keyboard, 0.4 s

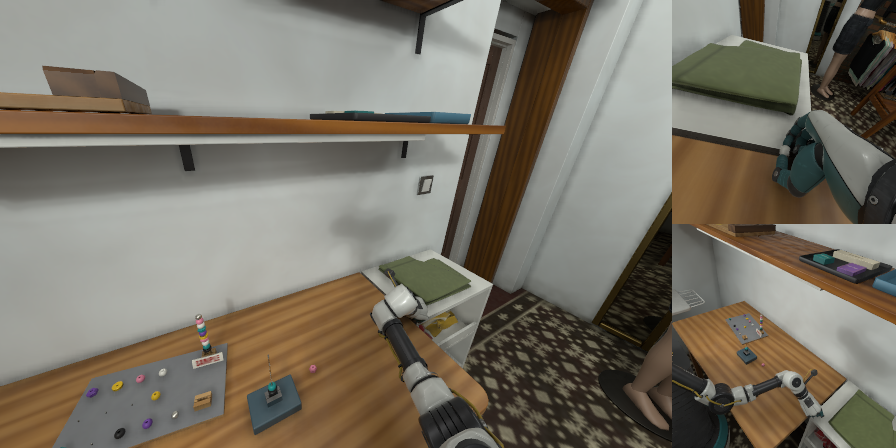R 268 632 649, -13 91 40, 95 0 32, 5, tips 18 32 106, 18 60 108, 6 44 69, -9 40 61, -21 39 55. Base. Camera 628, 1 40 92, 100 -3 0

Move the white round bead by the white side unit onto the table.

> r3 s1 x3 middle 0 0 -2 ring -1 1 0 little 0 1 -1
